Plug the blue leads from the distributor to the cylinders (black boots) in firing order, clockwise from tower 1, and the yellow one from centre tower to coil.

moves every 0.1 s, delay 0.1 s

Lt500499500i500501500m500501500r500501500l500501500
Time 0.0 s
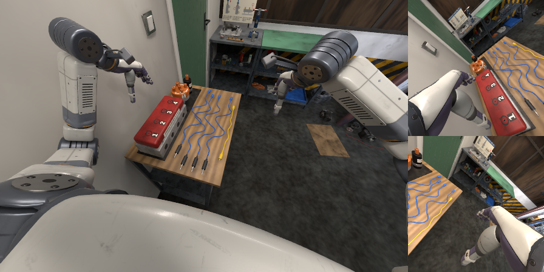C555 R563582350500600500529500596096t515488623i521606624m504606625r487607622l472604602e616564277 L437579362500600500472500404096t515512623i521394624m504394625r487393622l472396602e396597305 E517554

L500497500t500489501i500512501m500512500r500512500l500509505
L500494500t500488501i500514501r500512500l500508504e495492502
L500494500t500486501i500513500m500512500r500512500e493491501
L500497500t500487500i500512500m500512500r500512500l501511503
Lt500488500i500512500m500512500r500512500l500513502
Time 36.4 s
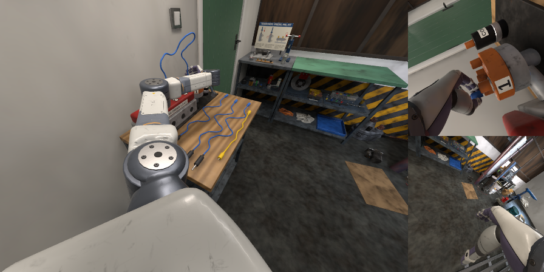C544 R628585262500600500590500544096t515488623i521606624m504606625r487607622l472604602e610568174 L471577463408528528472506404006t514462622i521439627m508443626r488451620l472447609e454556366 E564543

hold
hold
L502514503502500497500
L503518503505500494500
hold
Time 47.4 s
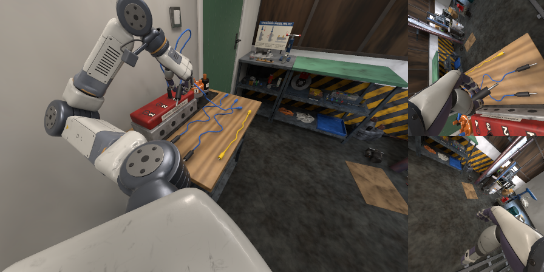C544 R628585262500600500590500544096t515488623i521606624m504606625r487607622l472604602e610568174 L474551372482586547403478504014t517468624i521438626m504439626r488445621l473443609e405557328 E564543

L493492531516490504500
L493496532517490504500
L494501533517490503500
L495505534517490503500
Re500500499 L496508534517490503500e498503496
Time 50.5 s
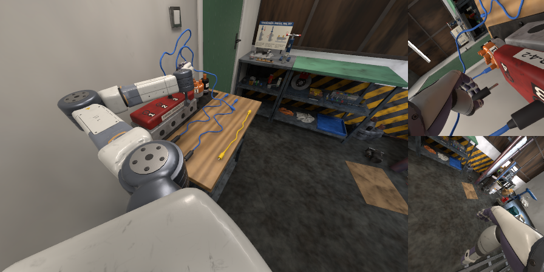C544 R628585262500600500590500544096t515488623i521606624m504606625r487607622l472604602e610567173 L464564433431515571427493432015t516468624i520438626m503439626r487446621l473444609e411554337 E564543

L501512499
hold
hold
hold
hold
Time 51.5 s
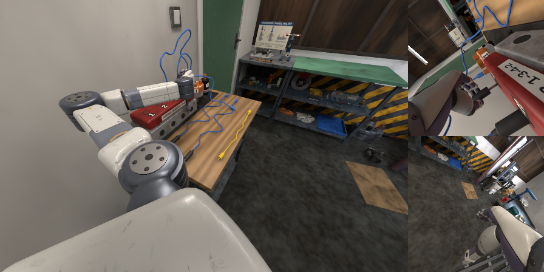C544 R628585262500600500590500544096t515488623i521606624m504606625r487607622l472604602e610568173 L464570433431515571428492432015t516468624i520438626m503439626r487446621l473444609e411555337 E564543

L501505500
hold
hold
hold
hold
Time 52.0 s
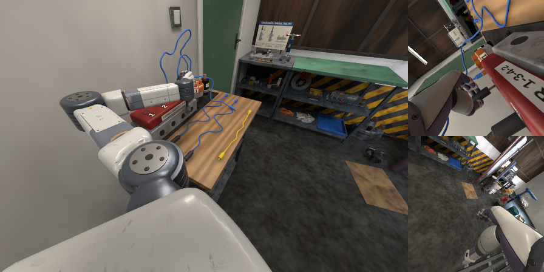C544 R628585262500600500590500544096t515488623i521606624m504606625r487607622l472604602e610568173 L464572433431515571427492432015t516468624i520438626m503439626r487446621l473444609e411555337 E564543

L500506500t501466485i500519493m501512495
L500512499t502464483i500521492m501513494r501502499
L500515499
L499517500498500499500t505460479i499524490m501515493r501504498
L499516501t506456475i498527488m501516492
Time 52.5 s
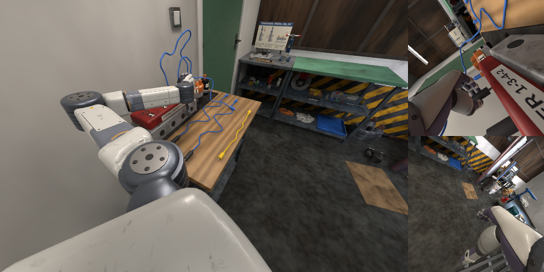C544 R628585262500600500590500544096t515488623i521606624m504606625r487607622l472604602e610568174 L464574433431514571427493432014t515468624i522438626m503439626r488445621l473444609e411555338 E564543

L498519501497500499500t507452471i495529487m502518492r500505498l500501500
L498523501t508451471i493528487m502518492
L498523502496500500500i498529486
L498522502
hold
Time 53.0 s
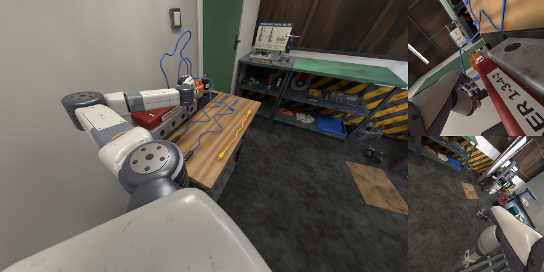C543 R628585262500600501590500544096t515488623i521606624m504606625r487607622l472604602e610568175 L464578434432516572427494432014t510467624i520438626m503438627r487444621l473445609e411555339 E564543

hold
hold
hold
L499503500498500501500
L500496500499500502500e498502498
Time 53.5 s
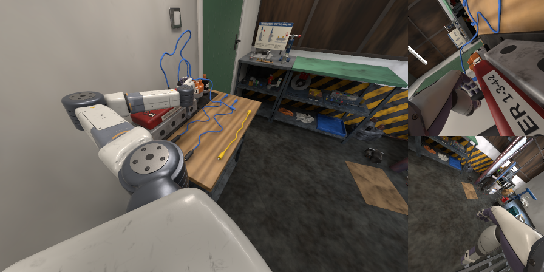C544 R628585262500600500590500544096t515488623i521606624m504606625r487607622l472604602e610568174 L464579434432516572427493432014t511467624i521438626m504439627r487444621l473445609e411555338 E564543

L500496500
hold
hold
hold
hold
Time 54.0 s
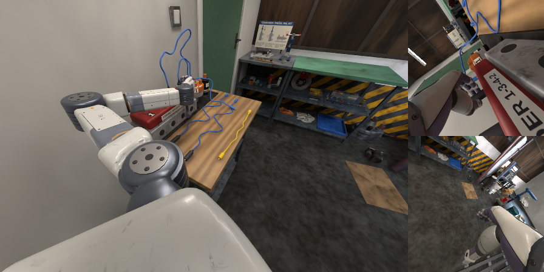C544 R628585262500600500590500544096t515488623i521606624m504606625r487607622l472604602e610567173 L464578433432516571427491432014t513468624i521438626m504439627r487445621l473445609e411556337 E564543

hold
L500499499t505463483i499521492m500513494r501504499
L500500500500500499500t501488497i500506499m500504499r500501500
L500501500t500501500i499499500m500499500r500499500l500499500
Lt500503500i499497500m501497500r500496500l500496500
Lt500505499i499495499m500495499r500494500l500493500
L501500498t502512499i500487499m500487498r500484500l500483500
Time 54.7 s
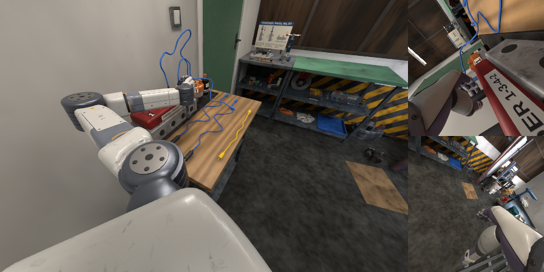C544 R628585262500600500590500544096t515488623i521606624m504606625r487607622l472604602e610567173 L464578433432516571427492432021t512471624i521435626m504436627r487441622l473441609e411556337 E564543

L507498492t502509499i500491499m500491498
L513496486t502505500i500497500m500495499l500489500
L519495483499500500500t501500501
L523495484498500498500m500501500
L531495488496498494500t500499500
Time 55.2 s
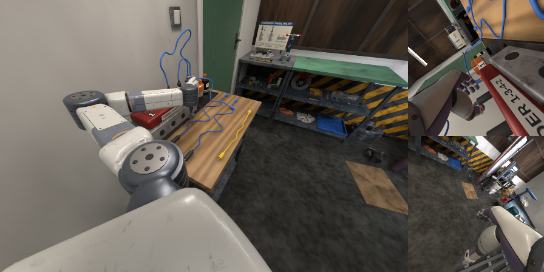C544 R628585262500600500590500544096t515488623i521606624m504606625r487607622l472604602e610567173 L471576427432518571427492433037t515480624i521428626m504427625r487427622l473426610e413555339 E564543

L537496493494496491500
L546498497492496488500
L550498498491495487500
L552498498491494486500
L551499499491494485500
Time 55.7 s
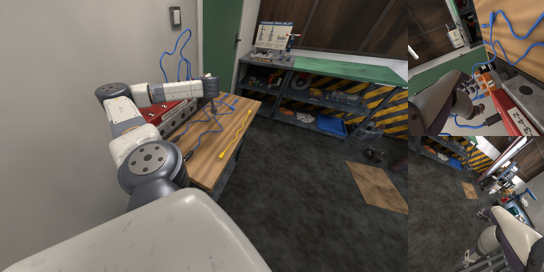C544 R628585262500600500590500544096t515488623i521606624m504606625r487607622l472604602e610567173 L495576424433542561431497427036t515479624i521428626m504428625r487427622l473426610e431554355 E564543

L548501501490495485500
L545503503490495485500
L541506505490495485500
L537509507491495485500
L533512510491495485500e527494507
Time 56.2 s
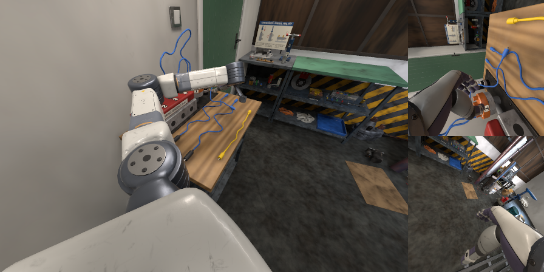C544 R628585262500600500590500544096t515488623i521606624m504606625r487607622l472604602e610567173 L518579425443569545439502421036t515479624i521428626m504428625r487427622l473426610e451552364 E564543

L530514511491495485500e525493506
L528515513490495485500
L525517514491495485500
L523519516491494485500
L521520516491494485500
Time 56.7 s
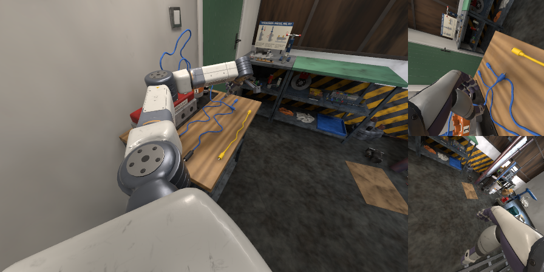C544 R628585262500600500590500544096t515488623i521606624m504606625r487607622l472604602e610568173 L533589432461588527448503414036t515479624i521428626m504428625r487427622l473426610e463550367 E564543

L521520516490495485500
L521519516491496485500
L517517514493496488500
L513514511494496490500
L508507506
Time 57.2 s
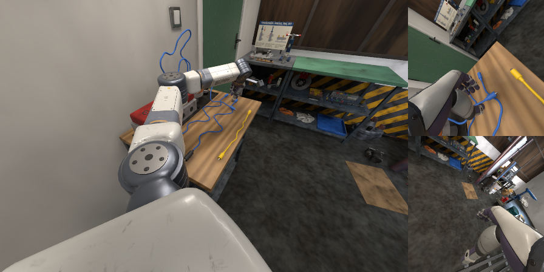C544 R628585262500600500590500544096t515488623i521606624m504606625r487607622l472604602e610568173 L544598438481598510456500410036t515479624i521428626m504428625r487427622l473426610e471552368 E564543

hold
hold
hold
L499510501t500497500i500503500m500503500r500503500l500502500
L498520501500499501500t501493499i500505499m500502499
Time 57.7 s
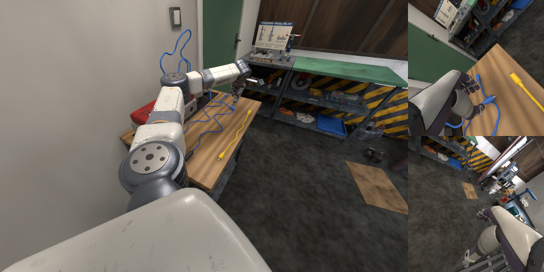C544 R628585262500600500590500544096t515488623i521606624m504606625r487607622l472604602e610568173 L545600439483598509457501410035t515478624i521428626m504428625r487428622l473426610e472553368 E564543

L497525502500498501500t500497500i500502500m500502500
L497525502500498501500t501491499i500506499m500503500
L497521501501498501500t500502500i500499500m500499500
L498517501t500503501m499500500
L499514501500500500500m500499500
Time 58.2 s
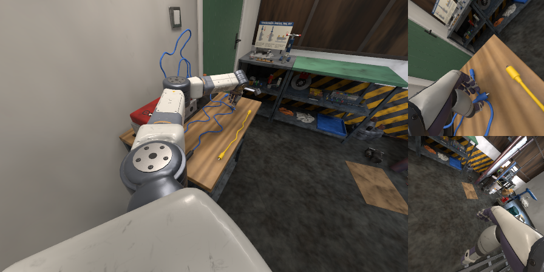C544 R628585262500600500590500544096t515488623i521606624m504606625r487607622l472604602e610568173 L543612440481598509459500409028t515474624i521432625m504430625r487430622l473428610e473556368 E564543

L498512501
L499508500
hold
hold
Lt500494500i500504500m500504500r500505500l500504500
